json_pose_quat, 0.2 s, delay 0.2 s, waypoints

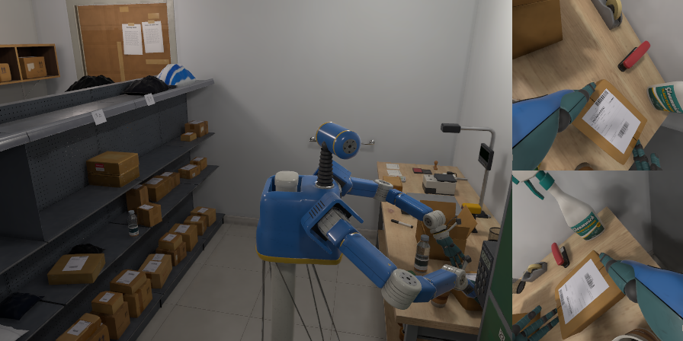R 637 -91 296, 16 94 -32, 69 -34 -64, 28, tips 56 104 74, 26 141 100, 4 153 102. L 648 5 313, 25 -89 -39, -33 -46 83, 29, tips 55 -104 74, 26 -141 100, 4 -153 102. Base. Camera -8 -1580 1249, -14 94 -32, 99 14 -1
{"right": {"position": [0.637, -0.091, 0.296], "rotation": [0.513, -0.768, -0.262, -0.280], "gripper": 0.028, "thumb": [0.056, 0.104, 0.074], "index": [0.026, 0.141, 0.100], "middle": [0.004, 0.153, 0.102]}, "left": {"position": [0.648, 0.005, 0.313], "rotation": [0.517, 0.829, -0.074, 0.200], "gripper": 0.029, "thumb": [0.055, -0.104, 0.074], "index": [0.026, -0.141, 0.100], "middle": [0.004, -0.153, 0.102]}, "base": [0.000, 0.000, 0.000]}

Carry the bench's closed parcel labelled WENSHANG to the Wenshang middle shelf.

{"right": {"position": [0.635, -0.070, 0.296], "thumb": [0.056, 0.103, 0.076], "index": [0.027, 0.144, 0.096], "middle": [0.004, 0.152, 0.103]}, "left": {"position": [0.651, -0.015, 0.313], "rotation": [0.516, 0.829, -0.071, 0.202], "gripper": 0.028, "thumb": [0.056, -0.104, 0.074], "index": [0.027, -0.144, 0.097]}}
